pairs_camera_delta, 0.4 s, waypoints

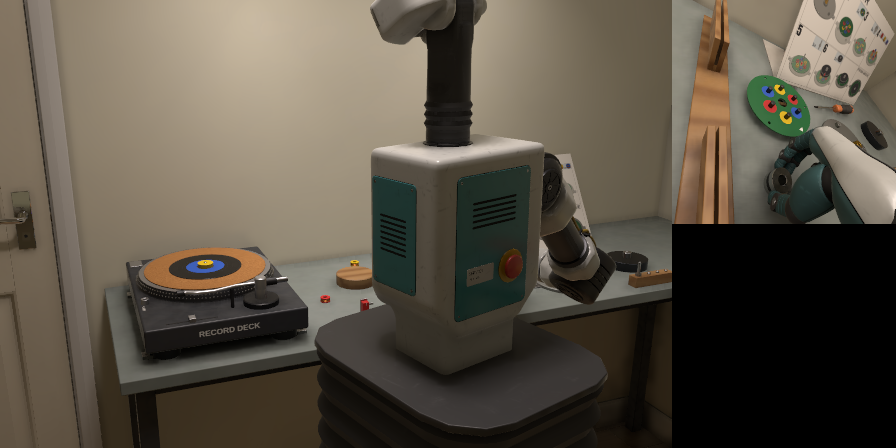R 408 167 1827, 1 96 29, 31 -28 91, 25, tips 15 25 124, 23 65 125, 6 65 125, -10 40 60, -21 40 54. Base. Camera 716, -1 -96 -29

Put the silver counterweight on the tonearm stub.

position x=+0 y=-17 z=-5 grip=-14 thumb thumb_x=+1 thumb_y=+18 thumb_z=-4 index index_x=-1 index_y=-7 index_z=-2 middle middle_x=+0 middle_y=-7 middle_z=-2 ring ring_x=+0 ring_y=+1 ring_z=-2 little little_x=+0 little_y=+1 little_z=-3 | base forward=+0 left=+0 turn_left=+0.0
